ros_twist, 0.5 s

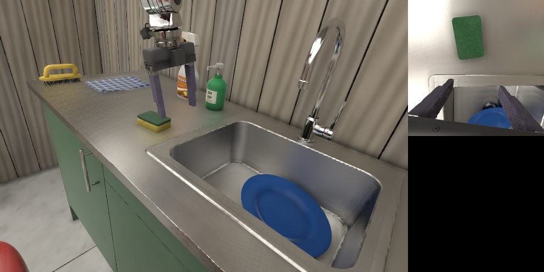R 591 172 1006, 14 -11 -98, 98 -9 15, 94. Camera 192 -282 1243, 67 57 -47, 69 -72 10

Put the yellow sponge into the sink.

twist: {linear: {x: -0.024, y: 0.167, z: -0.044}, angular: {x: 0.12, y: 0.27, z: 0.46}}
gripper: {position: 0.094}
